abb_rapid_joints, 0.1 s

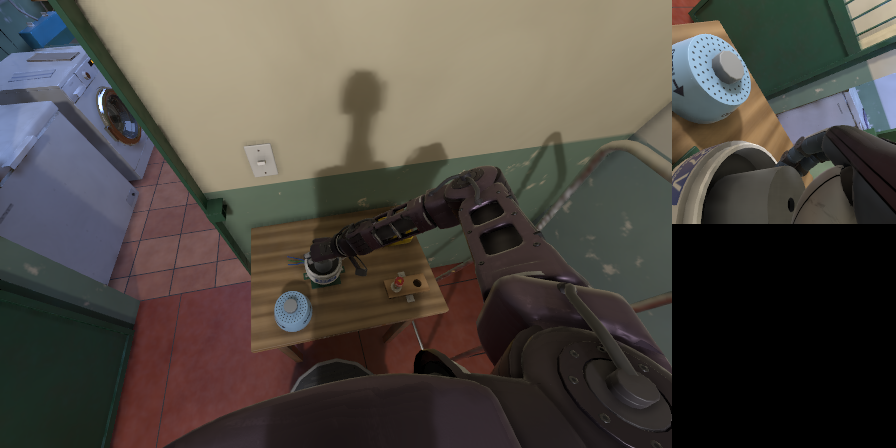R joints 70 32 -127 89 3 -9 41, 459 -50 125, 36 -2 -93, 6 100 0, 50, tips 10 6 104, 21 68 105, 6 69 105, -9 36 47, -18 35 43. Torso joints 926. Base. Head -13 56. Camera 121 -18 796, 55 -12 -82, -22 -98 0
MoveAbsJ [70.3,31.6,-126.5,89.1,2.5,-8.7,40.8], vmax, fine, tool0;
g_MoveTo 50.1;
Set_thumb [10.1,5.7,104.4];
Set_index [21.0,68.1,105.1];
Set_middle [5.7,68.8,105.1];
Set_ring [-8.9,36.0,47.2];
Set_little [-18.3,34.7,42.7];
Set_torso [926.4];
Set_base [0.0,0.0,0.0];
Set_head [-12.8,55.5];

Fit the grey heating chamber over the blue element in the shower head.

MoveAbsJ [70.7,31.8,-126.8,89.3,2.6,-8.7,40.8], vmax, fine, tool0;
g_MoveTo 36.9;
Set_thumb [10.1,4.7,104.3];
Set_index [21.1,68.1,106.0];
Set_middle [4.8,68.8,105.1];
Set_ring [-8.6,35.8,47.0];
Set_little [-17.9,34.7,42.6];
Set_base [-0.2,-0.2,0.0];
Set_head [-12.7,55.4];
